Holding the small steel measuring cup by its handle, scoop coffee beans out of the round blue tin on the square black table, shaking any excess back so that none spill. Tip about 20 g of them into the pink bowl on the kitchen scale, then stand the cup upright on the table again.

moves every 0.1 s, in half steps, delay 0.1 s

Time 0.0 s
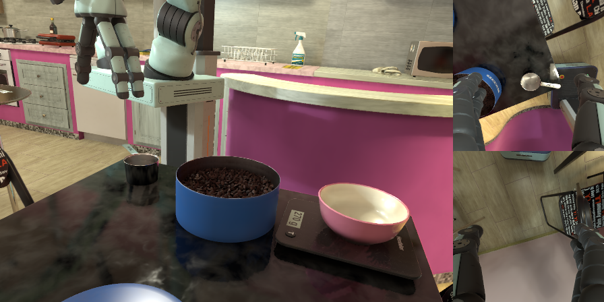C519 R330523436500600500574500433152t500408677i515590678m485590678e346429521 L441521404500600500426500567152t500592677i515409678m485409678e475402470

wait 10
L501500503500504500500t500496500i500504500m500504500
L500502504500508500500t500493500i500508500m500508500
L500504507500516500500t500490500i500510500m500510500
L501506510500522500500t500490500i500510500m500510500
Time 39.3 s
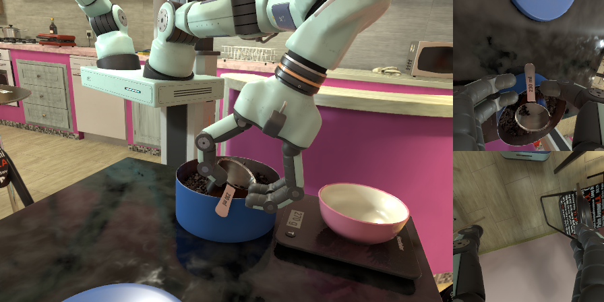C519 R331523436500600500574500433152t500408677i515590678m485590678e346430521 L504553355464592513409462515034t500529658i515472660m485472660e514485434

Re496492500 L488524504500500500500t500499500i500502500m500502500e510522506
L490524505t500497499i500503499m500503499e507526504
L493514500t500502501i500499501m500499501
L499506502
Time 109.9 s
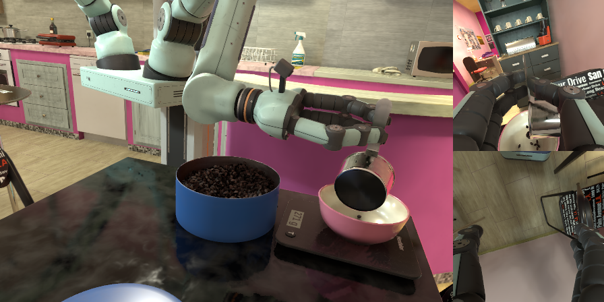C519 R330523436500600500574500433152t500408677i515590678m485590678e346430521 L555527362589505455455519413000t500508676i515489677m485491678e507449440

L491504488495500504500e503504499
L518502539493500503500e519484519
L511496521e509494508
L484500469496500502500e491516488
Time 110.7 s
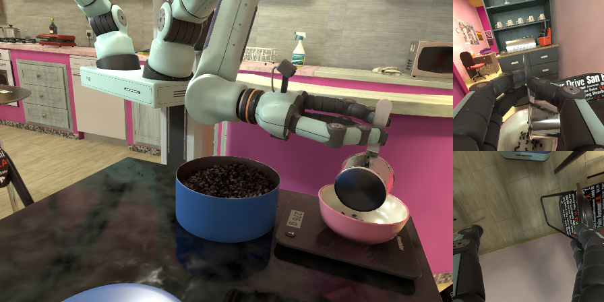C519 R330523436500600500574500433152t500408677i515590678m485590678e346430521 L555528364589505455455511412000t500508676i515489677m485490678e509449440

L482500468509500494500
L491500488504500498500
hold
L502498501
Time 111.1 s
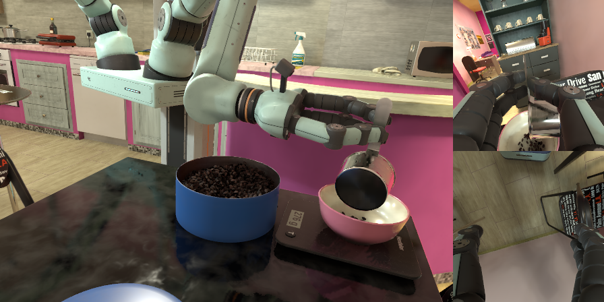C519 R330523436500600500574500433152t500408677i515590678m485590678e346430521 L554527361589505455455517412000t500508676i515489677m485491678e507450439

hold
R500500500 L496500495496500502500
L492500486487500506500
L496502495483500509500
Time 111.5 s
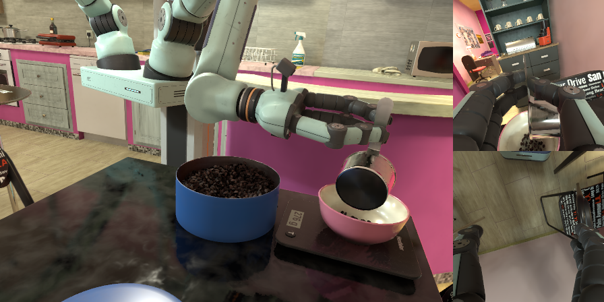C519 R331523436500600500574500433152t500408677i515590678m485590678e346430521 L554527361589505455455516412000t500508676i515489677m485490678e507450439

L519502535487500506500e518488516
L526498550493500503500
L502498501496500502500
L482500468496500502500
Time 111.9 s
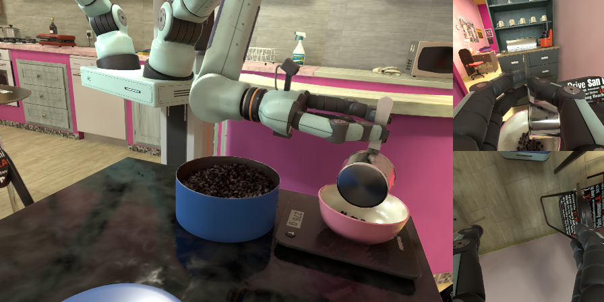C519 R331523437500600500574500433152t500408677i515590678m485590678e346429521 L557527365589505455454506411000t500508676i515489677m485490678e510448441

L501502505493500503500
L520500540493500503500
L502496504495500501500e505502503
R500500500 L484498469496500502500
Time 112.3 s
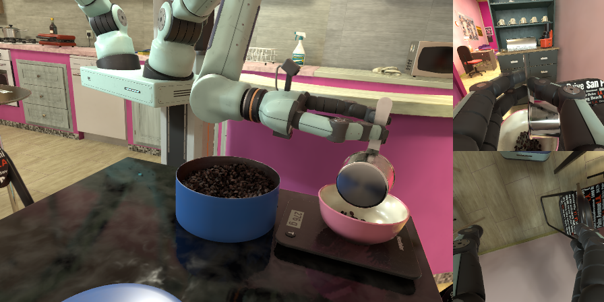C519 R330523437500600500574500433152t500408677i515590678m485590678e346429521 L557528366589505454454502411000t500508676i515489677m485490678e509448441

L503502507496500502500
L520500540493500503500
L502498504493500503500
L484500469496500502500
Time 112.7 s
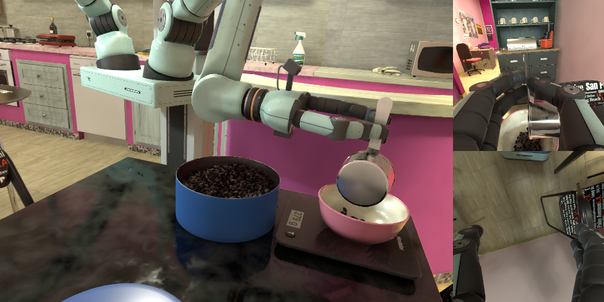C519 R330523437500600500574500433152t500408677i515590678m485590678e346430521 L558527367589505454454497411000t500508676i515489677m485490678e510448441

L502502508496500502500e509498505
R499500502 L521500543493500503500
L502496504493500503500
L484500469496500502500
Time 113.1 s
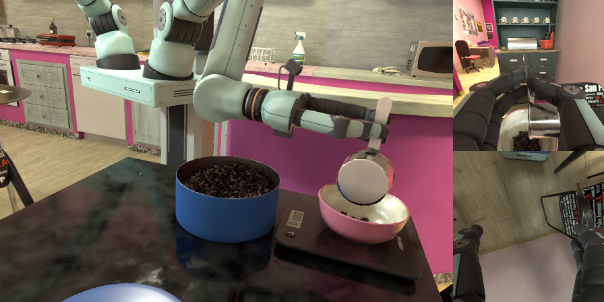C519 R330523437500600500574500433152t500408677i515590678m485590678e346429521 L558528368589505454454494411000t500508676i515489677m485490678e511448442

L501504505496500502500
L523500544
L508494514505500496500
L484498472510500495500
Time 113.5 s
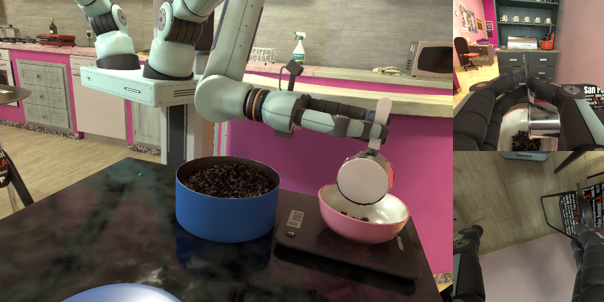C519 R330523437500600500574500433152t500408677i515590678m485590678e346429521 L558528369588505454454490412000t500508676i515489677m485490678e511447443

L482502468509500496500e495514490
hold
hold
hold
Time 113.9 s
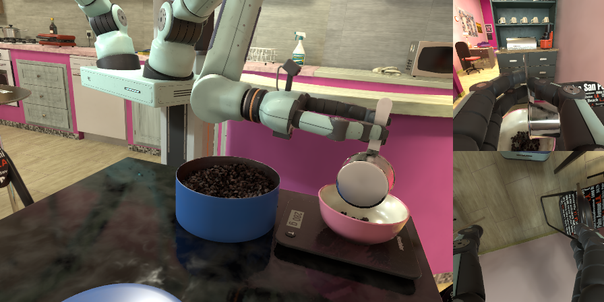C519 R330523437500600500574500433152t500408677i515590678m485590678e346429521 L556528365589505454454497411000t500508676i515489677m485490678e510449441

L498500499
L496500495495500501500
L492500486487500506500
L501502503486500508500
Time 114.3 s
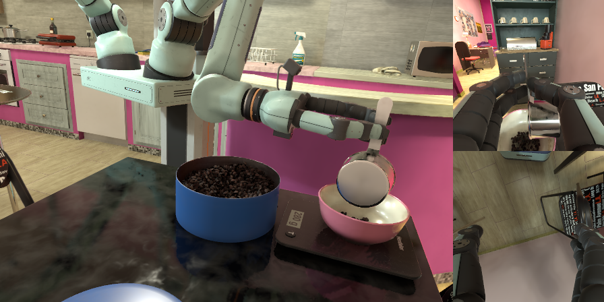C519 R330523437500600500574500433152t500408677i515590678m485590678e346429521 L556528365589505454454495411000t500508676i515489677m485490678e510449441

L523500547490500505500
hold
L494498487496500502500i500524488m500525487
L484502469496500502500
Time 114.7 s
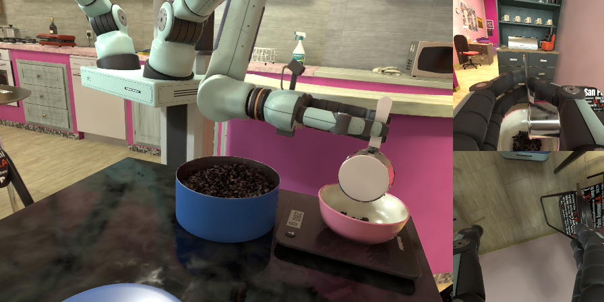C519 R331523437500600500574500433152t500408677i515590678m485590678e346429521 L559528370588505454455487412000t500508676i515489677m485490678e512447443

L507502519e511496509
L519498537497500501500
L494496487496500502500
L484500469496500502500
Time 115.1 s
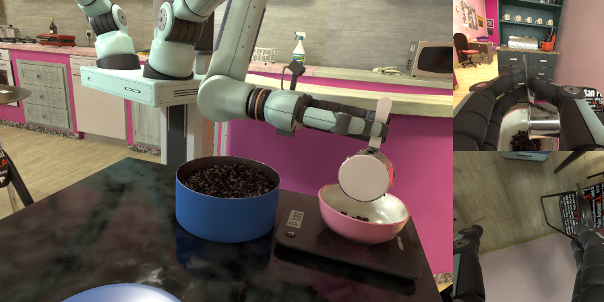C519 R330523437500600500574500433152t500408677i515590678m485590678e346429521 L559528371588505454455485412000t500508676i515489677m485490678e513447443

L507502519496500502500
R499498502 L523498544501500498500
L501494503508500495500
L481498465510500495500
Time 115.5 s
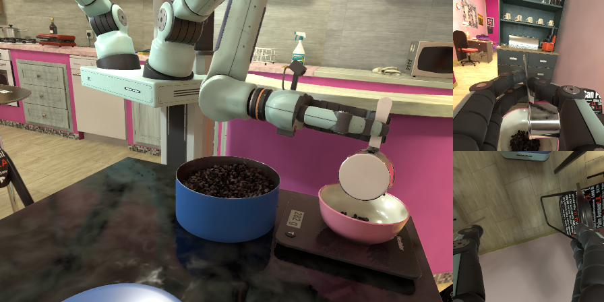C519 R330523437500600500574500433152t500408677i515590678m485590678e346429521 L560528372588505453455483413000t500508676i515489677m485490678e512447444

L484500472507500497500
hold
hold
L500500500
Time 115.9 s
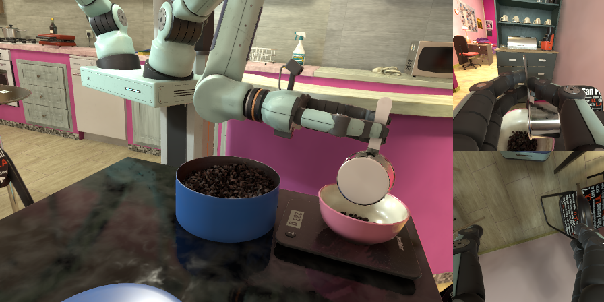C519 R330523437500600500574500433152t500408677i515590678m485590678e346429521 L557528367588505454454488412000t500508676i515489677m485490678e510448442

hold
L495500492493500503500
L492502486486500508500e504512498
L507502516487500506500e514500508
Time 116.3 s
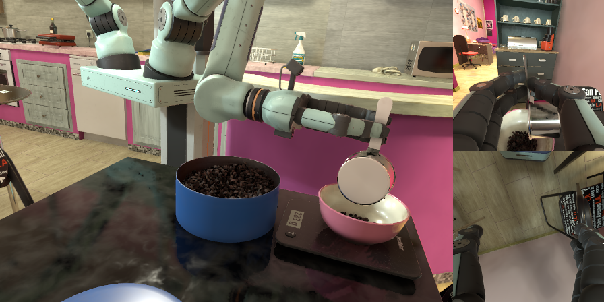C519 R331523436500600500574500433152t500408677i515590678m485590678e346429521 L557528367588505454455486412000t500508676i515489677m485490678e510448442

L528502554492500505500e522484522
L516498531496500502500
L485498470496500502500
L486502477
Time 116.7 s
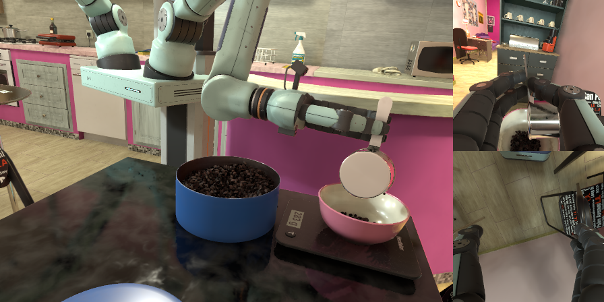C519 R331523437500600500574500433152t500408677i515590678m485590678e346430521 L560528372588505453455479413000t500508676i515489677m485490678e513447444

L516502535497500501500
L516498528496500500500
L486498473496500502500i500523488m500526486e496514491
R499502497 L487504478498500503500e500510496
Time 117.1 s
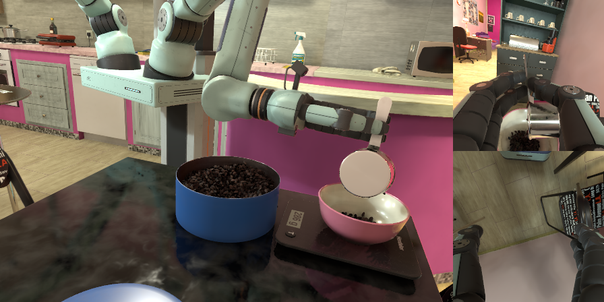C519 R331523437500600500574500433152t500408677i515590678m485590678e346429521 L560528373588504453455476414000t500508676i515489677m485490678e513447444

L518502536e514488515
L519494537502500497500
R501498503 L494494487509500494500
L479500462509500496500
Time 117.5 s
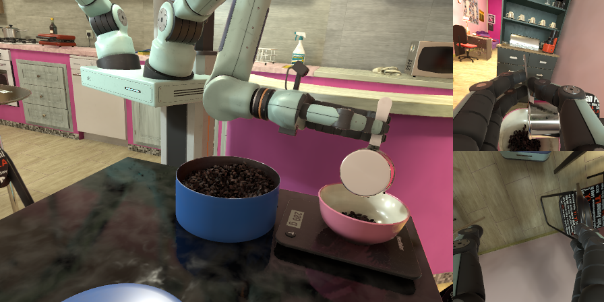C519 R331523437500600500574500433152t500408677i515590678m485590678e346429521 L561529374588505453456476414000t500508676i515489677m485490678e514447445

R498502499 L488500481505500499500
hold
L499496502
L499500497
